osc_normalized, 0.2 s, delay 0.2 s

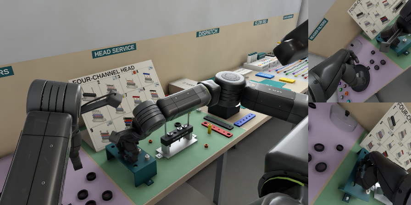R 512 190 910, 0 0 -100, 100 3 0, 6, tips 18 32 106, 18 62 108, 7 44 66, -10 40 59, -21 40 53. L 440 373 1053, 0 0 -100, -98 17 0, 17, tips 17 -24 107, 17 -69 108, 6 -44 74, -10 -40 66, -21 -39 60. Base. Camera -2 487 1390, 70 -57 -43, -65 -76 -4

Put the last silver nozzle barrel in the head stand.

[-0.033, -0.019, 0.254, 0.000, 0.000, 0.000, 1.00, 0.000, 0.000, 0.000, 0.000, 0.000, 0.000, 0.000, 0.000, 0.000, 0.000, 0.000, 0.000, -0.001, 0.004, -0.006, -0.004, 0.131, 0.001, 0.000, 0.000, 0.000, 0.63, 0.000, 0.000, 0.000, 0.000, 0.000, 0.000, 0.000, 0.000, 0.000, 0.000, 0.000, 0.000, 0.000, 0.000, 0.000, 0.000, 0.000, 0.000]
